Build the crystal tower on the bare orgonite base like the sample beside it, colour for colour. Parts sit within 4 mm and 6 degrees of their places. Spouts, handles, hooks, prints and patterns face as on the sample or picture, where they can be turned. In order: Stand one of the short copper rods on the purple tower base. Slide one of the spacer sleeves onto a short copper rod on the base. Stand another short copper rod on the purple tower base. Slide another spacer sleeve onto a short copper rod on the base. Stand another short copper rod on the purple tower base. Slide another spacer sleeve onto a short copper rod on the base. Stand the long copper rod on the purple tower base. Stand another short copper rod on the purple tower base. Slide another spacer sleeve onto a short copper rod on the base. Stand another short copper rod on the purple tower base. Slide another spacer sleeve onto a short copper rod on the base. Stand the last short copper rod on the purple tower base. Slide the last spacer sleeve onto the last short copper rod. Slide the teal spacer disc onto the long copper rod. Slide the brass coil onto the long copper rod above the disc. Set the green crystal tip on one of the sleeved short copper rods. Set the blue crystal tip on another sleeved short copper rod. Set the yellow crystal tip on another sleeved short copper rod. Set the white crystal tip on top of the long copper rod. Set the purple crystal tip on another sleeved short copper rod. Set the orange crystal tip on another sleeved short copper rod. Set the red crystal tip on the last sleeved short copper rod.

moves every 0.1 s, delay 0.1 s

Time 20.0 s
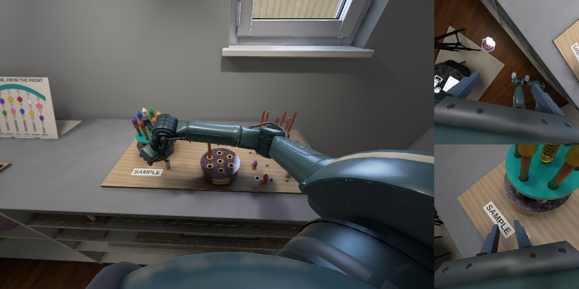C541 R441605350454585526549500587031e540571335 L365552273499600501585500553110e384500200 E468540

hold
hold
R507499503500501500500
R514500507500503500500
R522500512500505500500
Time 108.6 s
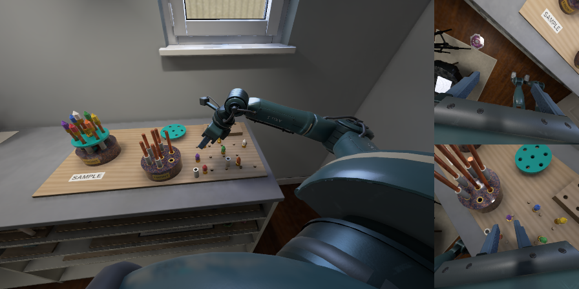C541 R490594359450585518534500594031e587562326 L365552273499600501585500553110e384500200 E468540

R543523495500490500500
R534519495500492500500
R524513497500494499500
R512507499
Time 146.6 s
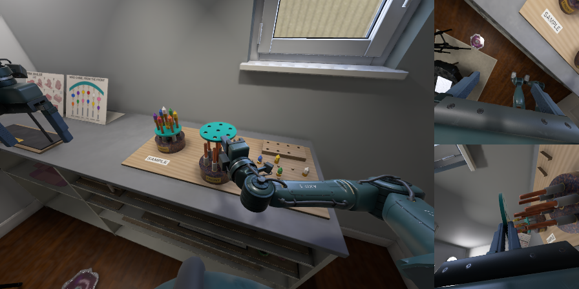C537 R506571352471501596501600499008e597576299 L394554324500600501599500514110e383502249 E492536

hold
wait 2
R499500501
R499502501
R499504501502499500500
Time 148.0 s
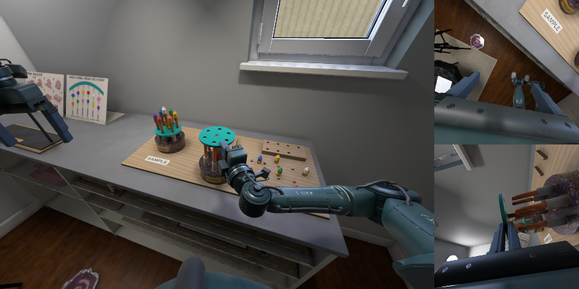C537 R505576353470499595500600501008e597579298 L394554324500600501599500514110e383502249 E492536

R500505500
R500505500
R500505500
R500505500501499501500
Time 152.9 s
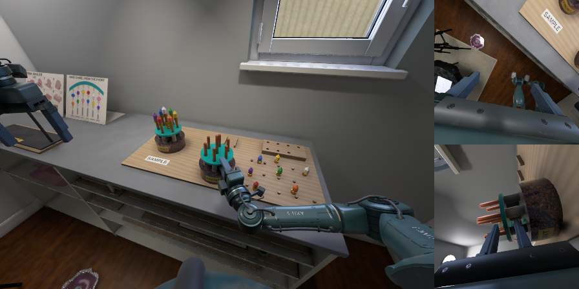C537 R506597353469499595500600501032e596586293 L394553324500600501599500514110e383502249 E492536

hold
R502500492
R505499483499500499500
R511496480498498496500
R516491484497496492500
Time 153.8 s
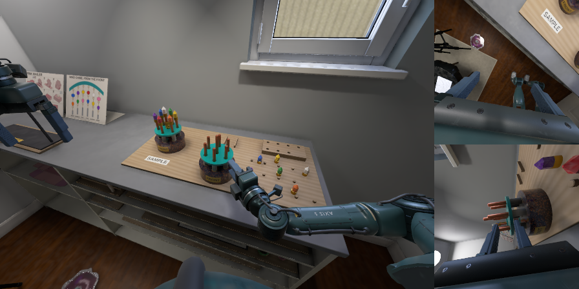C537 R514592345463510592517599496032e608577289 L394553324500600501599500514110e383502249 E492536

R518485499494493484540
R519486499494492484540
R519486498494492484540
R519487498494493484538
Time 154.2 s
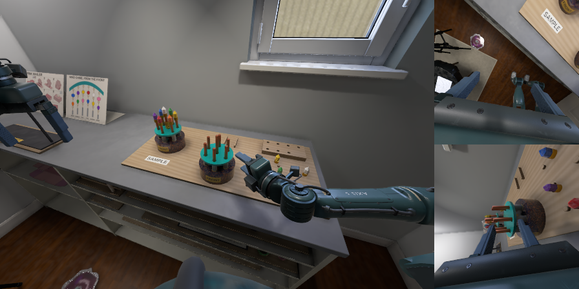C537 R522586344458528586540591491052e618562285 L394553324500600501599500514110e383502249 E492536

R518487498494493484500
R519487498494492484500
R519487498494492484500
R519487498494493483500
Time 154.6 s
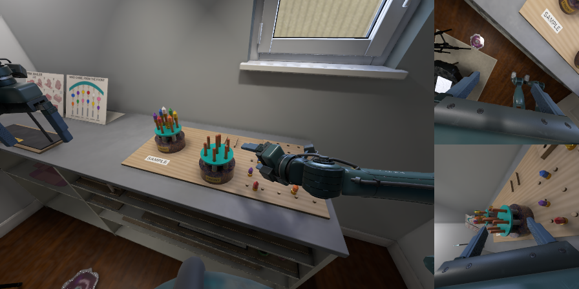C537 R530580343458544579561578489088e625550279 L394554324500600501599500514110e383502249 E492536

R519487498494493483500
R519487497494492484500
R520487497494492484500
R520487497494493484500
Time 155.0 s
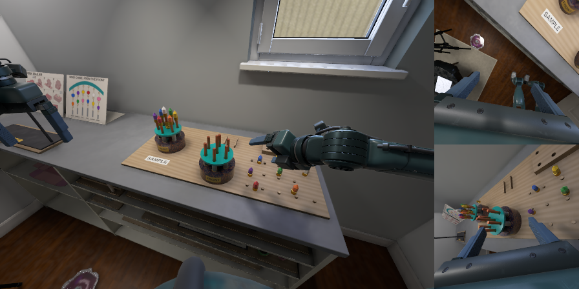C537 R538574342462560571579561491090e627544274 L394553324500600501599500514110e383502249 E492536

R520487498494493484500
R520486498494492484500
R521485497494492483500
R521484497494493483500e497489505
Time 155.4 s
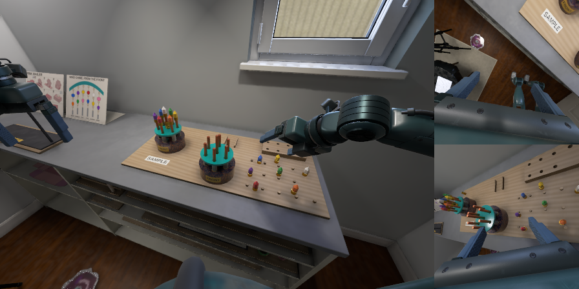C537 R546568341471573561591541495090e628540273 L394553324500600501599500514110e383502249 E492536

R521484498494493484500e498488504
R522484498494493484500
R522484498494493484500
R520484498495493486500
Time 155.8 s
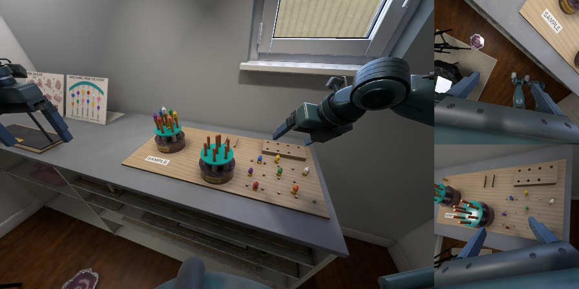C537 R555562340483584552598518503090e626536275 L394553324500600501599500514110e383502249 E492536

R516487498496495489500
R512491498497497492500
R507495500498498496500
hold
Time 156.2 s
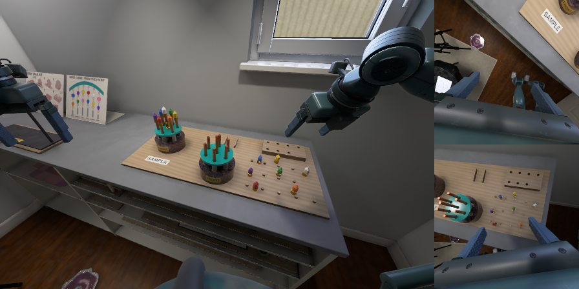C537 R562556339494589546599502510090e625533277 L394554324500600501599500514110e383502249 E492536

hold
hold
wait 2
B501502498
B502505494
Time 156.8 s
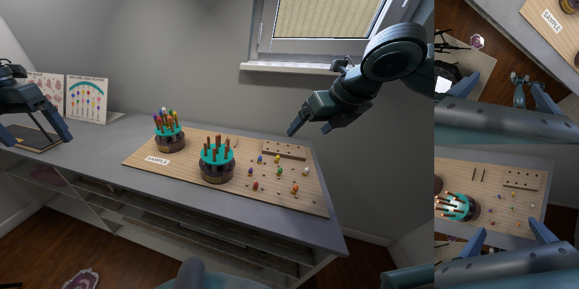C537 R563556339494589545599501511090e625533277 L394554324500600501599500514110e383502249 E492536

B503510489
B503514485
B504518480
B506521476
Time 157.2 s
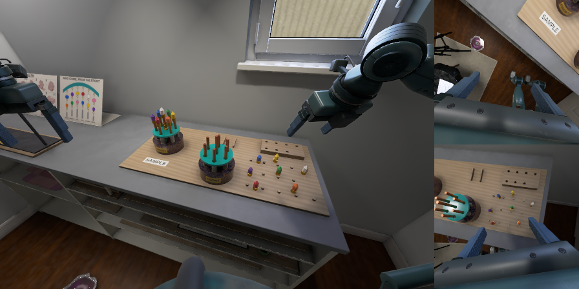C537 R563556339494589545599501511090e625533278 L394554324500600501599500514110e383502248 E492536

B508524473
B509527469
B509530466
B510533463
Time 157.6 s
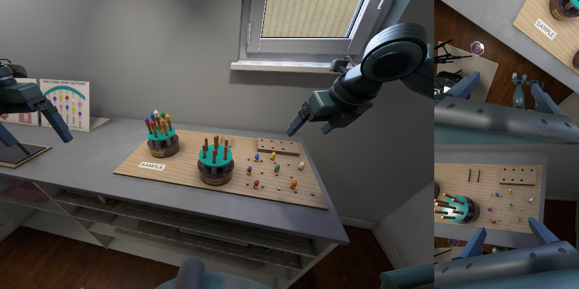C537 R563556339494589545599501511090e626533278 L394554324500600501599500514110e384502247 E492536

B510535461
B511536458
B512537457
B512539456
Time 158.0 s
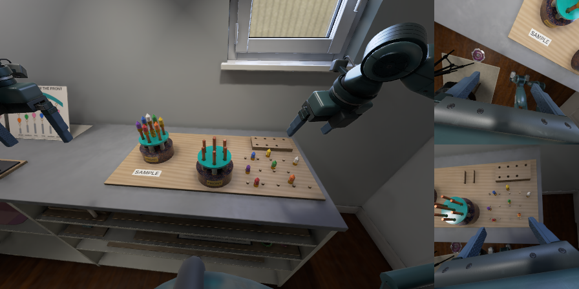C537 R563556339494589545599501511090e626533279 L394554324500600501599500514110e384502247 E492536

B512539456
B512539456
B512539456
B512538457
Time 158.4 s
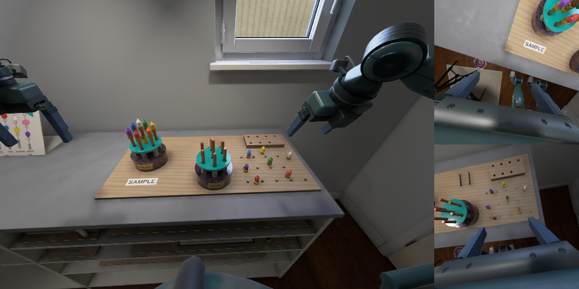C537 R563556339494589545599501511090e626533279 L394554324500600501599500514110e384502247 E492536

B512537458
B511535460
B510534461
B510532464
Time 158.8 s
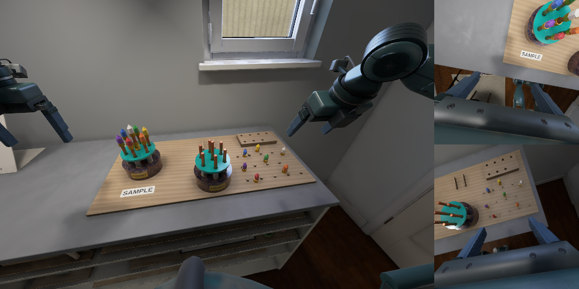C537 R563556339494589545599501511090e626533278 L394554324500600501599500514110e384502247 E492536

B509529467
B508526471
B507522475
B506519478
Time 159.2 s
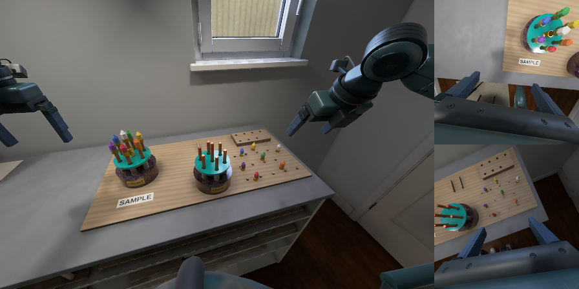C537 R563556339494589545599501511090e626533278 L394554324500600501599500514110e384502248 E492536

B504516482
B503512486
R500500499 B502508491
hold
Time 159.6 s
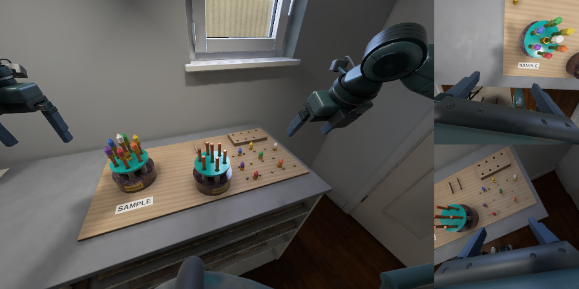C537 R563556339495589545599501511090e625533277 L394554324500600501599500514110e383502249 E492536

hold
hold
hold
hold
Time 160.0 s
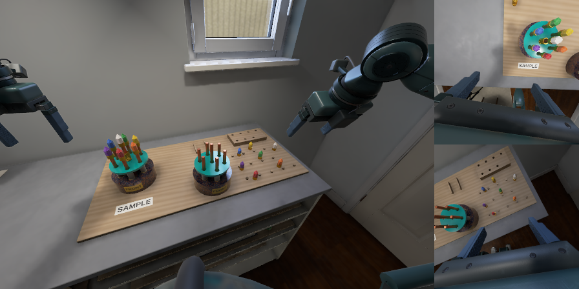C537 R563556339494589545599501511090e625533277 L394554324500600501599500514110e383502249 E492536

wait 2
L500499502502499500500
L500498504503497500500
L501496505505496500500
L501495506506495500500e502494494
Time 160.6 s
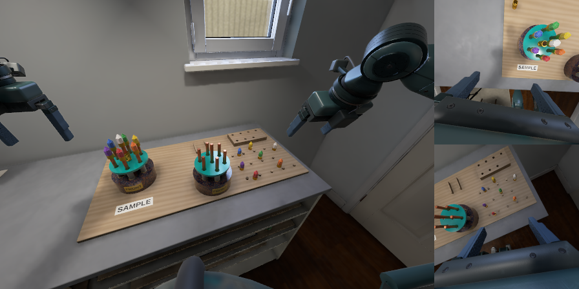C537 R563556339494589545599501511090e625533277 L394553325500600504599500517110e382502249 E492536

L501494508508494500500e502493493
L501493510510492500500e502493492
L501491511511491500500e501494490
L501489512513491499500e501494489
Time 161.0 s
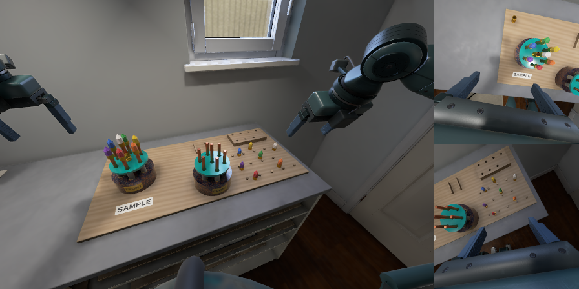C537 R563556339494589545599501511090e625533277 L395550328499599516596497526110e383499246 E492536

L502487513514490498500e501493487
L502484514516489497500e502493485
L502481514517488496500e502492484
L503479513518488494500e502493482
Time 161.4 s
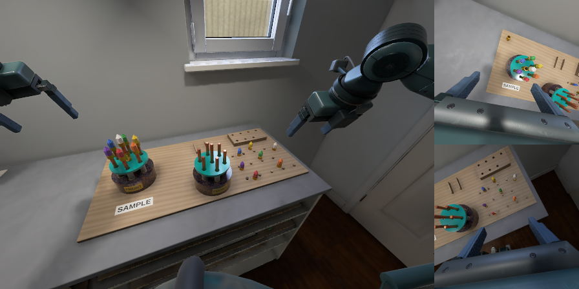C537 R563556339494589545599501511090e625533277 L396544334498593537591487539110e384496241 E492536

L503476513520487492500e502493480
L503473513521487491500e502494479
L502469511522488489500e501495477
L500466509523489487500e500498474
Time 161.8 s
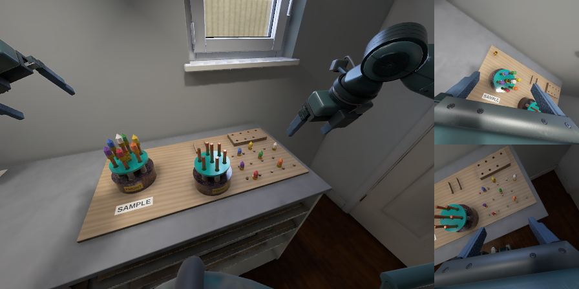C537 R563556339494589545599501511090e625533277 L397533339499579562580464548110e385493233 E492536

L497463505525490486500e497502471
L494461502527492487500e494508470
L490461498528495488500e490515469
L485463494528498490500e485525471
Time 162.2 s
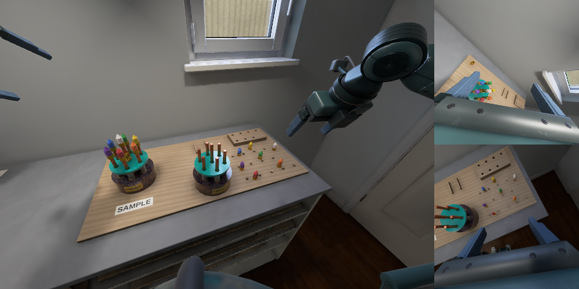C537 R563556339494589545599501511090e625533277 L395518341502550586564433538110e384494221 E492536

L481469493527501495500e479536476
L481477493525503501500e476546483
L484486496523504506500e477550492
L489492500521505510500e480550500
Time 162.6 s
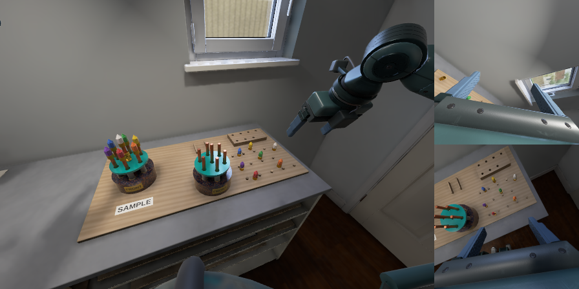C537 R563556339494589545599501511090e625533277 L388506338506515599561421508110e376509211 E492536

L495495503520504513500e483550508
L500494504519503516500e486549513
L505492505519503518500e489547518
L509489506520502520500
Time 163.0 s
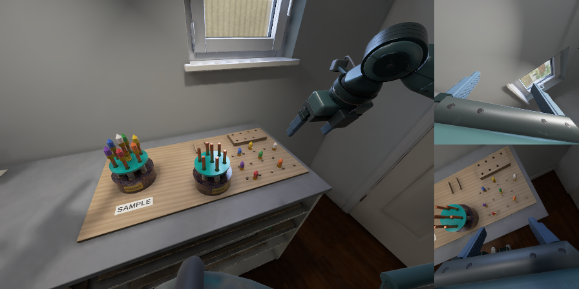C537 R563556339494589545599501511090e625533277 L386503339512488599576437483110e368529213 E492536

L513487505521502521500
L517485503521501523500
L519484500521500525500
L522485498521500527500e501516517
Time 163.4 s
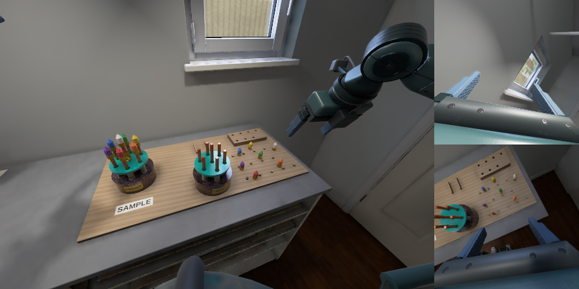C537 R563556339494589545599501511090e625533277 L392498340522465591590472467110e366545221 E492536

L524489497520500529500e501513516
L527494497519500530500e502513518
L529499498518500530500e502511517
L531504499517501531500e503510519
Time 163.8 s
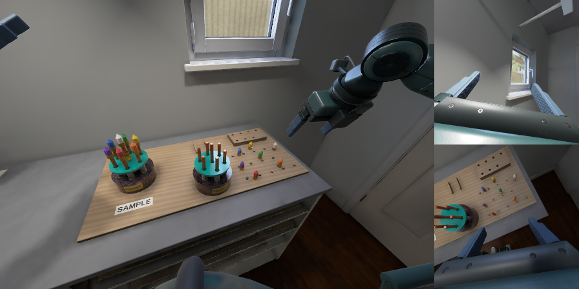C537 R563556339494589545599501511090e625533277 L403494339540453579592521466110e366552229 E492536

L535509499515503532500e503508519
L540515500514505531500e504508521
L546519501514507532500e506508527
L551523502513510532500e509508534
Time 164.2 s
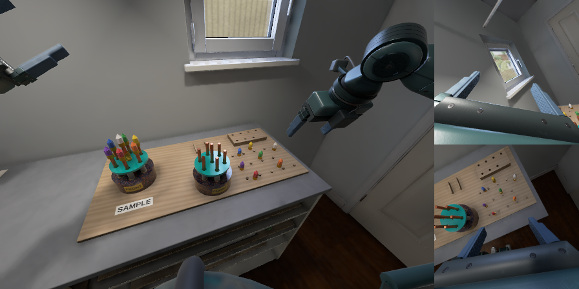C537 R563556339495589545599501511090e625533277 L419499339564461566570566471110e368555237 E492536

L556527501511513533500e511506537
L562531499509516534500e515502543
L565534498507518535500e519498547
L563537498506517536500e523493549
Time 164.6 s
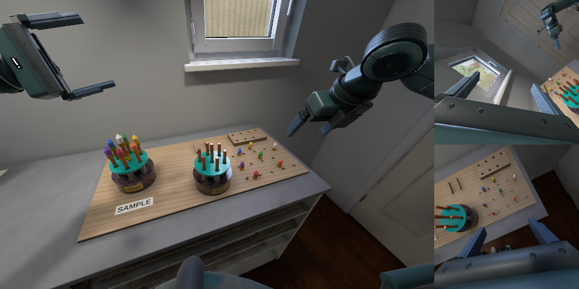C537 R563556339495589545599501511090e625533277 L447512339590495543517595475110e375558258 E492536

L557539498505516537500e525488546
L549539499505513537500e528485544
L542539503505510537500e531482542
L534538506505507536500e532484537
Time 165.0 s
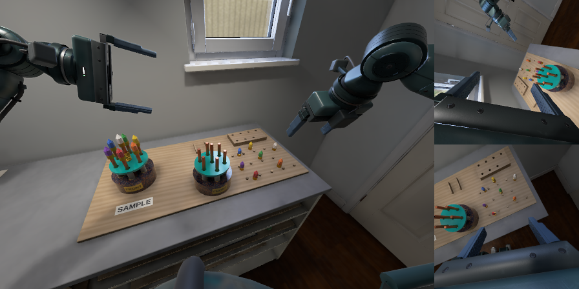C537 R563556339495589545599501511090e625533277 L466526339589536528468593482110e383554273 E492536

L527535509506505534500e532484532
L522532510507503532500e529484526
L517529511507502529500e528485522
L514525511508501527500e528488520
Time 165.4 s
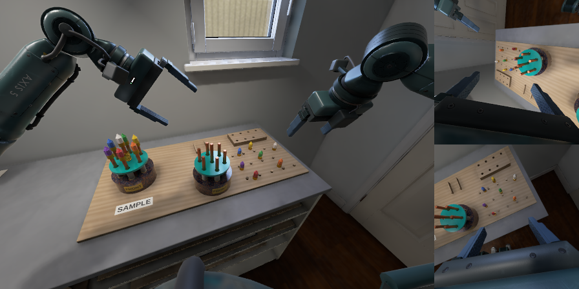C537 R563555339495589545599501511090e625533277 L478540343564572527427568492110e396546287 E492536

L512520511508500525500e527491517
L510518511508500523500e525492514
L509514510508500520500e525493513
L508511509508500518500e522494510
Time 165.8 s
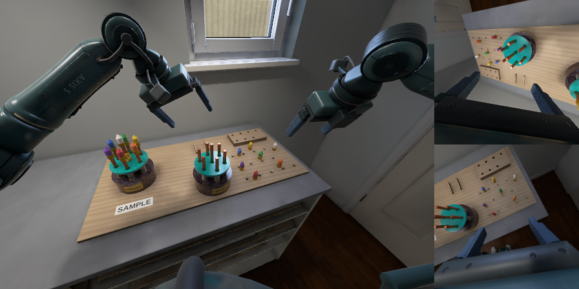C537 R563556339494589545599501511090e625533277 L482550348536586536408539499110e408542294 E492536

L507508508508500517500e519494508
L505505507507500515500e518494507
L506502506507500513500e517495506
L505503504506499511500e515499505
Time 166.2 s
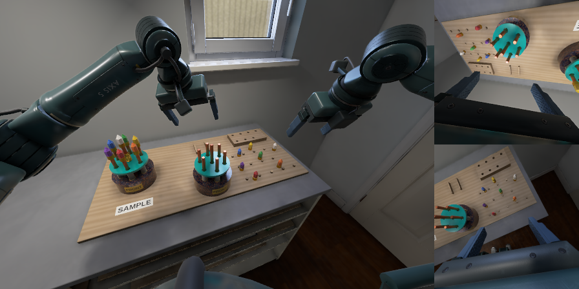C537 R563556339495589545599501511090e625533277 L485553351515588545401516502110e416540298 E492536

L504501504505499509500e513497504
L503500503504500507500e508497502
L502500502504500506500
L502500502503500504500
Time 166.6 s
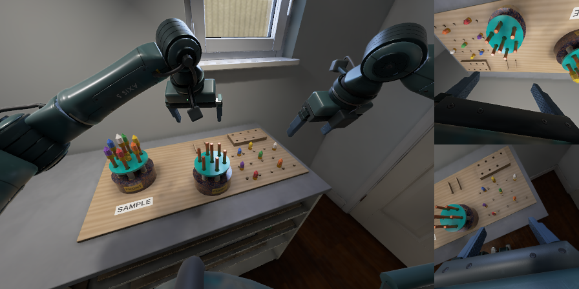C537 R563556339494589545599501511090e625533277 L487552353503586551400503502110e422538299 E492536

hold
hold
L500500500500500500500
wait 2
L491501502
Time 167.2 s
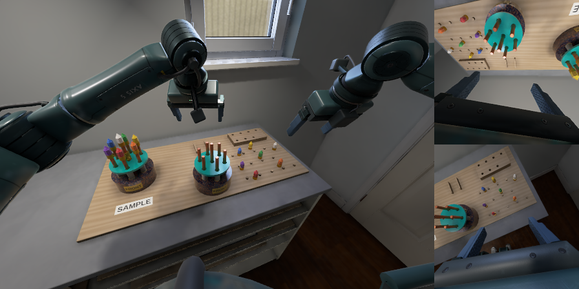C537 R563555339494589545599501511090e625533277 L487552353501585553400500502110e423537300 E492536

L481504505
L468507509500499500500
L458509512500499500460
L451510514500499500460
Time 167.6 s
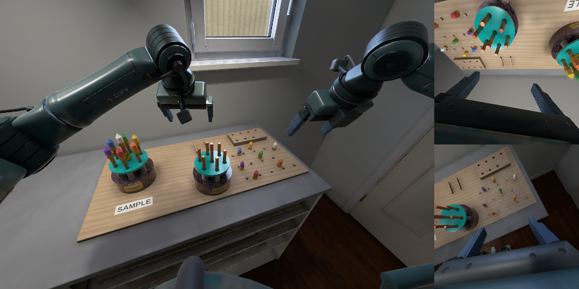C537 R563555339494589545599501511090e625533277 L478554356500585553400500501110e417539298 E492536

L449510515500500500460
L448511515500500500460
L448511515500499500460
L448511514500499500460
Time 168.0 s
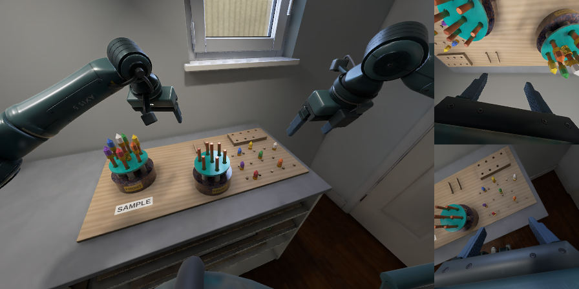C537 R563555339494589545599501511090e625533277 L453559363500585553400500500070e401544290 E492536

L449510515500499500462
L448510515
L449510515
L448511515
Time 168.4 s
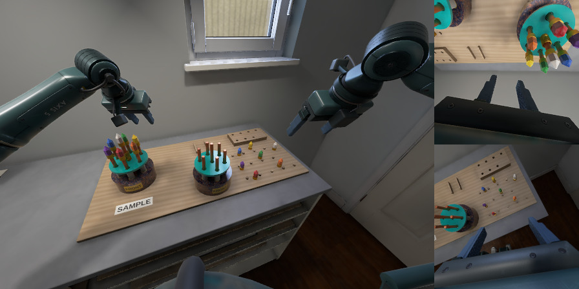C537 R563555339494589545599501511090e625533277 L434563368500585553400500499038e394546285 E492536

L448511515500499500500
L448511515
L449511515
L450515514501499501500
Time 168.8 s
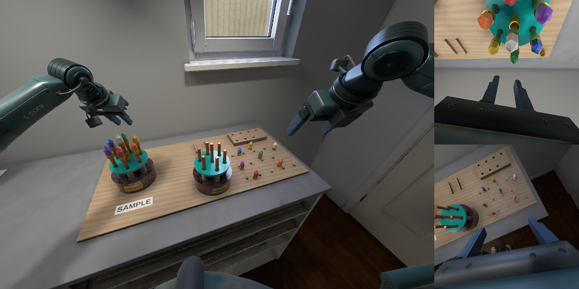C537 R563555339494589545599501511090e625533277 L412568374500585553400500499032e389548280 E492536

L451520513
L455528513500499500500
L460534512
L468541510
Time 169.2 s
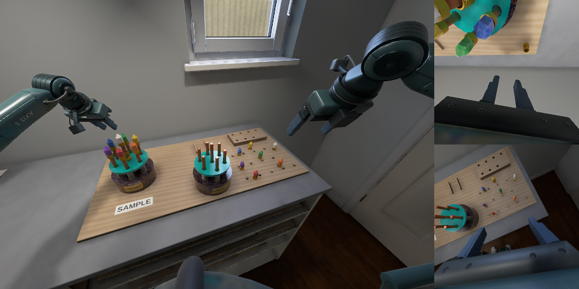C537 R563555339494589545599501511090e625533277 L392578380499585553400500498032e387550278 E492536

L475545508
L482549505
L489547503
L495538501
